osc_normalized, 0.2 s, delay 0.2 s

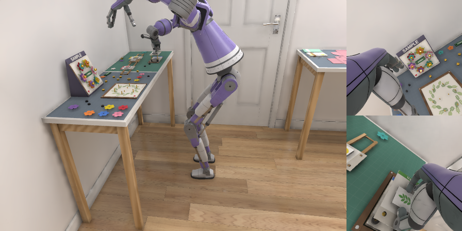R 411 -352 858, 1 -1 -100, 0 -100 1, 22, tips 17 21 106, 17 72 108, 7 45 63, -10 43 56. L 399 325 1180, 0 0 -100, -100 0 0, 96, tips 15 12 123, 21 -106 124, 4 -106 125, -13 -107 122. Base. Camera -70 1551 1346, 17 -86 -48, -99 -16 -5

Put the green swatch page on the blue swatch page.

[0.004, 0.000, -0.031, 0.000, 0.000, 0.000, 0.87, 0.000, 0.000, 0.000, 0.000, 0.000, 0.000, 0.000, 0.000, 0.000, 0.000, 0.000, 0.000, 0.000, 0.000, 0.000, 0.000, 0.000, 0.000, -1.00, 0.000, 0.000, 0.000, 0.000, 0.000, 0.000, 0.000, 0.000, 0.000, 0.000, 0.000, 0.000, 0.000, 0.000, 0.000]
